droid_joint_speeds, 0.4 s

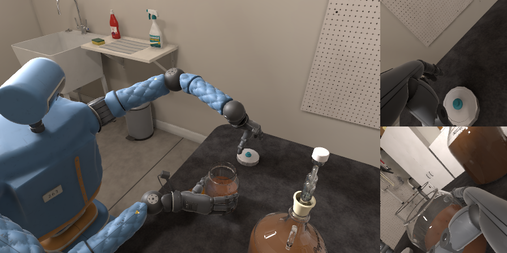R joints 83 -1 -77 79 -5 -38 152, 673 236 75, 20 96 -17, 98 -21 0, 96, tips 17 -8 123, 30 114 118, 6 111 122, -18 111 119. L joints 137 49 -123 76 74 -90 100, 678 498 79, 0 0 -100, -22 -97 0, 96, tips 18 17 119, 30 -111 121, 6 -111 122, -18 -111 119. Torso joints 134. Camera 901 -296 722, -44 69 -57, 85 52 -2

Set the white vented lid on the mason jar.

[0.00, 0.00, 0.00, 0.00, 0.00, 0.00, 0.00, 0.07, 0.000, 0.000, 0.000, 0.000, 0.002, 0.000, 0.000, 0.000, 0.000, 0.000, 0.002, 0.000, -0.01, 0.01, 0.00, 0.01, -0.01, 0.01, 0.01, 0.00, 0.000, 0.000, 0.000, 0.000, 0.000, 0.000, 0.000, 0.000, 0.000, 0.000, 0.000, 0.000, 0.000]
